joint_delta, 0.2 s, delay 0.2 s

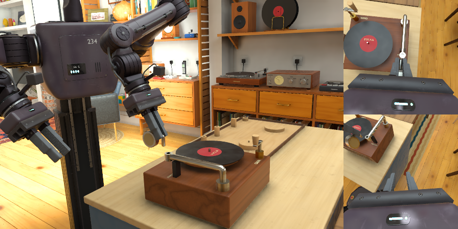R joints 96 66 -96 103 -49 10 -99, 579 -213 970, 41 49 -77, 77 -64 0, 30. L joints 114 8 -115 91 -74 -7 12, 576 47 957, 47 18 -86, 36 -93 0, 9. Torso joints 686. Base. Camera 1249 -333 1202, -82 51 -24, 54 84 -5

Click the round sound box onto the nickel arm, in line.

L493495494475509501481491 B500500500
